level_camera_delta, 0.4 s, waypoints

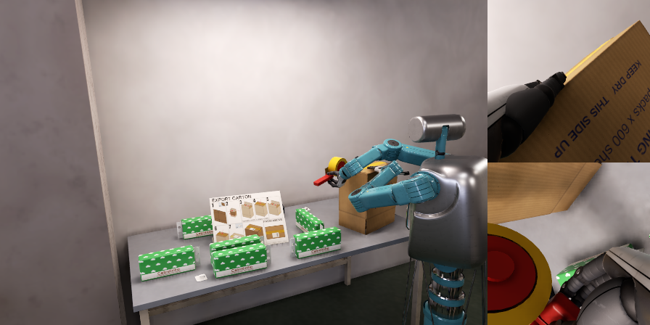R 445 470 1735, -52 -3 85, 21 97 16, 16, tips 15 31 124, 24 63 126, 6 62 125. L 745 535 1813, 2 88 48, 17 47 -86, 29, tips 56 -104 74, 26 -143 97, 4 -153 102. Base. Camera 1607, -1 21 98, 100 5 0

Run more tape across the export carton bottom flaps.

R500518498501500499485t495523492i498484495m500491496 L499508499495500499485t500500500i500500501m499516515 B500500500
